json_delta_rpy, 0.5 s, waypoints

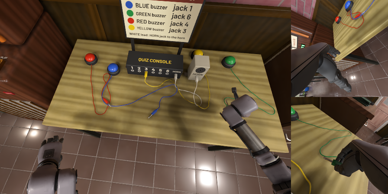R 345 -542 83, 20 11 -97, -17 -97 -15, 10, tips 15 33 124, 21 57 126, 5 58 125, -12 43 55, -28 40 51. L 329 377 131, 4 40 -92, -100 6 -2, 96, tips 15 12 123, 26 -105 124, 5 -106 125, -16 -106 122, -40 -102 103. Base. Camera 217 -14 819, 39 -9 -92, -24 -97 0

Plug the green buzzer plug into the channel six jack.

{"right": {"position": {"x": 5.5, "y": 17.3, "z": -3.2}, "rotation": {"roll": 1.6, "pitch": 0.2, "yaw": -29.5}, "grip": 0.00, "thumb": {"thumb_x": 3.7, "thumb_y": 28.1, "thumb_z": -11.9}, "index": {"index_x": -1.0, "index_y": -16.1, "index_z": -6.5}, "middle": {"middle_x": 0.0, "middle_y": -12.8, "middle_z": -6.2}, "ring": {"ring_x": 0.1, "ring_y": 0.0, "ring_z": -0.1}, "little": {"little_x": 0.2, "little_y": 0.1, "little_z": -0.1}}, "left": {"position": {"x": 0.1, "y": 0.2, "z": 0.0}, "rotation": {"roll": -0.1, "pitch": 0.0, "yaw": 0.0}}}
